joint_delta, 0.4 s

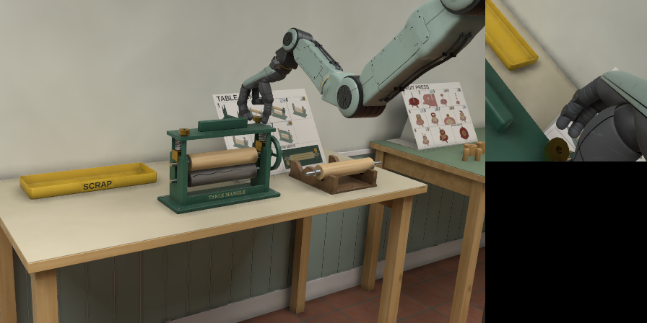R joints 59 45 69 17 -81 -26, 527 -594 230, -1 0 -100, 86 -50 -1, 44, tips 20 23 149, 31 86 150, 8 86 150, -13 49 80. Torso joints 662. Base. Camera 363 1103 558, 11 -96 -27, -99 -13 5

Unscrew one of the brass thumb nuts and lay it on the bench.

R479547409491551506493t500506499i500500500m500500500r500499500 B500500500
